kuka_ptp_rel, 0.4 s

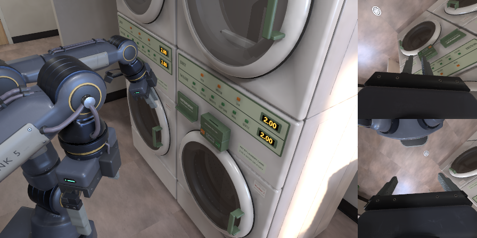R joints -60 25 -5 59 -10 112 53, 306 42 1271, 0 0 -100, 0 100 0, 110. L joints 72 -22 18 97 -2 63 -51, 258 521 1167, 27 32 -91, -13 95 29, 22. Torso joints 496. Camera 509 -245 1682, -17 79 -59, 98 21 0

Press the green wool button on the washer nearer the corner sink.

R: PTP_REL {A1 0.01, A2 0.03, A3 0.00, A4 -0.08, A5 0.00, A6 0.05, A7 -0.02}
L: PTP_REL {A1 -0.31, A2 4.64, A3 3.54, A4 9.05, A5 1.04, A6 -26.82, A7 7.80}
L: GRIP(0.0)
